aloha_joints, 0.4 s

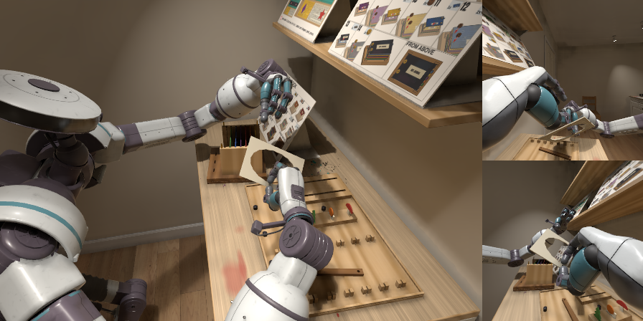R joints 77 39 -23 111 119 -56 -15, 661 -49 224, -21 82 -54, 44 57 69, 0, tips 24 43 134, 28 68 136, 9 56 79. L joints 103 42 -37 94 140 -66 -17, 690 79 375, -40 -75 -53, -35 66 -66, 30, tips 21 -33 153, 30 -83 155, 6 -83 154. Torso joints 285. Base. Camera 501 -715 746, 11 83 -54, 99 -16 -5
[1.794, 0.736, -0.650, 1.647, 2.449, -1.144, -0.292, 0.25, 0.021, -0.033, 0.153, 0.030, -0.083, 0.155, 0.006, -0.083, 0.154, 1.338, 0.684, -0.400, 1.930, 2.075, -0.982, -0.258, 0.00, 0.024, 0.043, 0.134, 0.028, 0.068, 0.136, 0.009, 0.056, 0.079, 0.285, 0.000, 0.000, 0.000]

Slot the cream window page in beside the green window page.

[1.983, 0.846, -0.820, 1.784, 2.255, -0.916, 0.171, 0.25, 0.021, -0.032, 0.153, 0.030, -0.083, 0.155, 0.006, -0.083, 0.154, 1.428, 0.619, -0.380, 1.834, 2.291, -1.101, -0.158, 0.00, 0.024, 0.049, 0.131, 0.029, 0.061, 0.131, 0.009, 0.056, 0.080, 0.285, 0.000, 0.000, 0.000]
